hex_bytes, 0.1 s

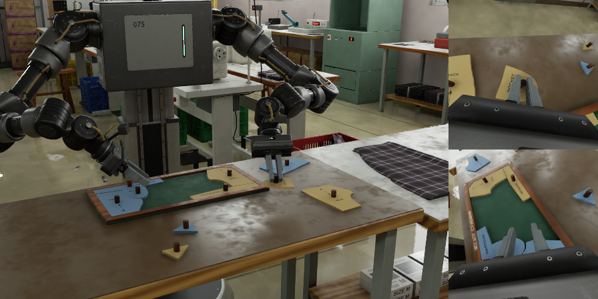R -224 493 1298, 73 67 15, 19 1 -98, 32. L 134 484 1284, 6 66 -74, -100 0 -8, 12. Camera 563, 0 30 95, 100 1 0

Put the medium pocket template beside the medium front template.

84A8FB84B8098077ECB577C388B7B67517F5899FFF
